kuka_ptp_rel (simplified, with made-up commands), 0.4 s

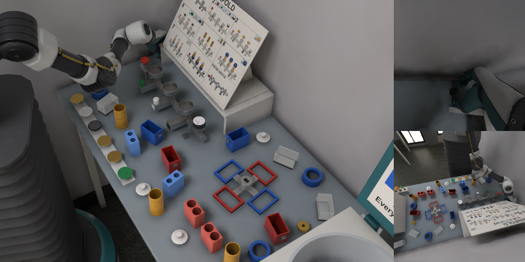R joints 22 28 55 1 -41 7, 513 -572 23, -4 -35 -94, 96 -28 6, 29, tips 15 25 124, 24 69 125, 6 69 125, -10 40 66, -21 39 59. Torso joints 424. Base. Camera -962 -461 1186, 66 -12 -74, -17 -99 0

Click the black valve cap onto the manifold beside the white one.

PTP_REL {A1 1.09, A2 -0.27, A3 -2.04, A4 0.34, A5 0.49, A6 1.36}
GRIP(29.6)
